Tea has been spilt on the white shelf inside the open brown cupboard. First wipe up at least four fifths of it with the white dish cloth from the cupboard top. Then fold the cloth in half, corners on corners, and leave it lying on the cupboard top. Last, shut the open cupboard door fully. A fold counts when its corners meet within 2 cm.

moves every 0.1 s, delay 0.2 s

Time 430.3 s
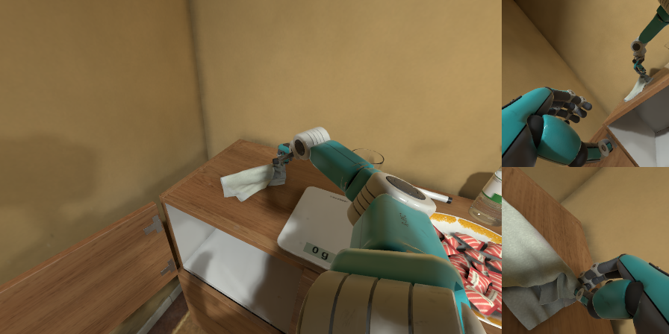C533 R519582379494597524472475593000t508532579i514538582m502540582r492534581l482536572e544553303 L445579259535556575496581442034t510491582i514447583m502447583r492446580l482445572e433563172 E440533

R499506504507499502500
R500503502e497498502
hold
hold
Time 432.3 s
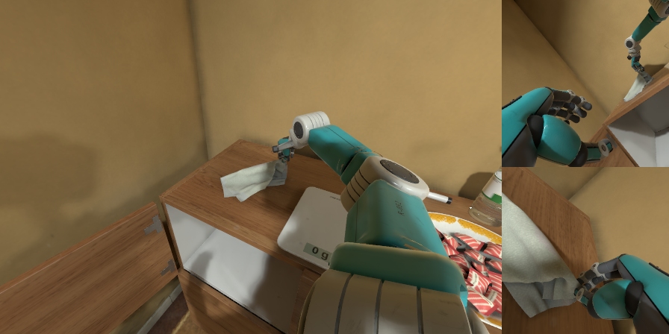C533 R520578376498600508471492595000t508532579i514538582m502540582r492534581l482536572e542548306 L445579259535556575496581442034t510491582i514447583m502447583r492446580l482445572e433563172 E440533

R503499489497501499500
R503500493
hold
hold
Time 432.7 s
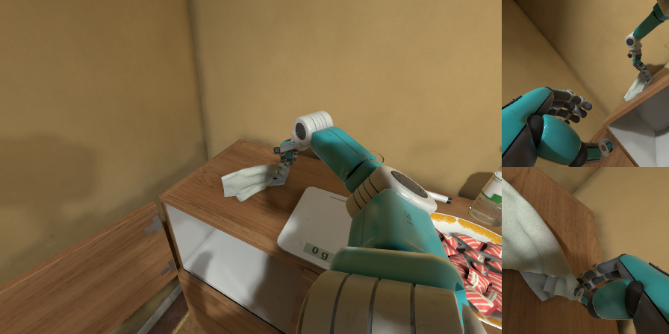C533 R521578372500600503473497596000t508532579i514538582m502540582r492534581l482536572e544551304 L445579259535556575496581442034t510491582i514447583m502447583r492446580l482445572e433563172 E440533

hold
R500498498
R500499498
R501501499501500500500
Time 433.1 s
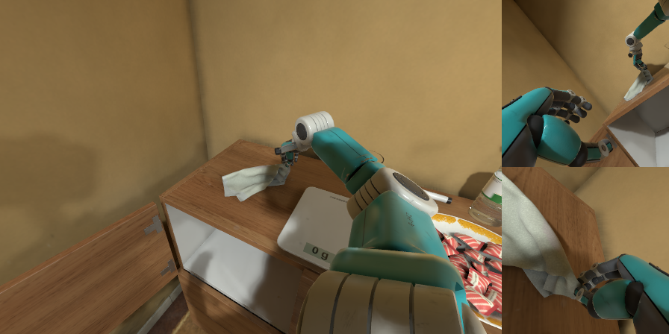C533 R521578372500600503473497596000t508532579i514538582m502540582r492534581l482536572e544551304 L445579259535556575496581442034t510491582i514447583m502447583r492446580l482445572e433563172 E440533

R501504500
R501505501502500501500
R501505502503500501500
R500505503503500501500
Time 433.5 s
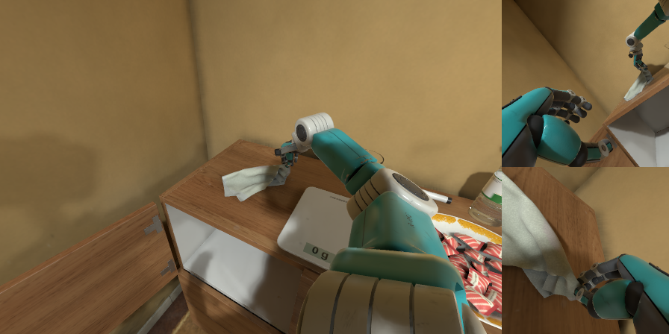C533 R521579372500600503473497596000t508532579i514538582m502540582r492534581l482536572e544551304 L445579259535556575496581442034t510491582i514447583m502447583r492446580l482445572e433563172 E440533

R499506504504499501500
R499506505506499501500
R499506505506499502500
R499507505506499502500
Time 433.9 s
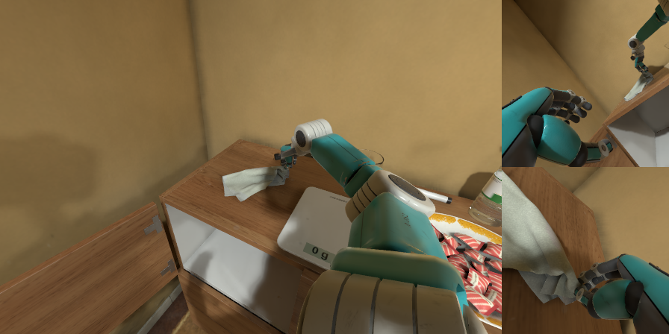C533 R521582374498600508473492596000t508532579i514538582m502540582r492534581l482536572e544552304 L445579259535556575496581442034t510491582i514447583m502447583r492446580l482445572e433563172 E440533

R499507506507499502500
R498507506507499502500
R498507506506499502500
R499504503504499501500
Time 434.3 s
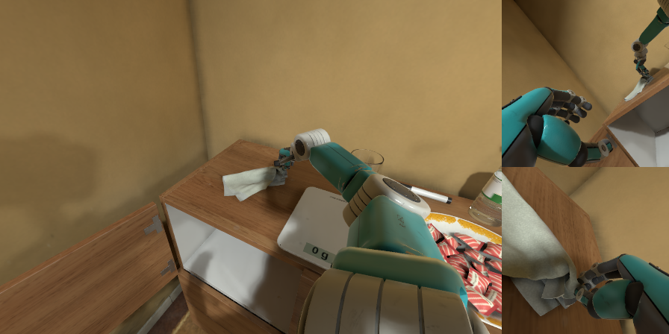C533 R520585378496598517472482594000t508532579i514538582m502540582r492534581l482536572e543554304 L445579259535556575496581442034t510491582i514447583m502447583r492446580l482445572e433563172 E440533

hold
hold
hold
R503498496498498499500
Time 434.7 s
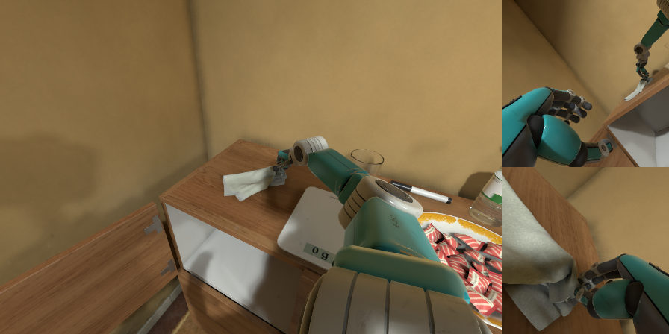C533 R519587380494597523471476593000t508532579i514538582m502540582r492534581l482536572e542555304 L445579259535556575496581442034t510491582i514447583m502447583r492446580l482445572e433563172 E440533

R504498495496495499500
R504498495496494499500
R504498495496494498500
R504498495496493498500
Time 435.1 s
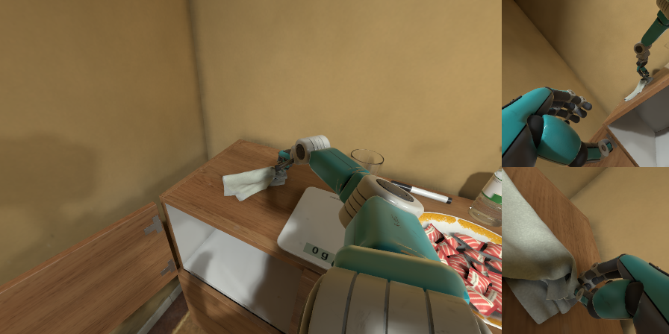C533 R520587379494598520468479592000t508532579i514538582m502540582r492534581l482536572e542554304 L445579259535556575496581442034t510491582i514447583m502447583r492446580l482445572e433563172 E440533

R504497495496494499500
R503498495497496499500
hold
R501499498500500500500
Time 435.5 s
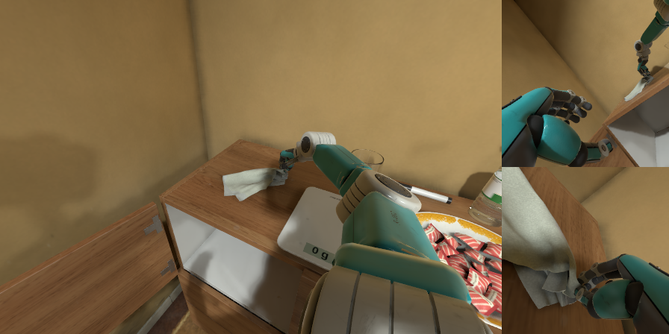C533 R522587378495599513459486590000t508532579i514538582m502540582r492534581l482536572e541553305 L445579259535556575496581442034t510491582i514447583m502447583r492446580l482445572e433563172 E440533

hold
hold
R499498499i499491497
R499498502t503504498i499494498m500498499r500502500l500501500
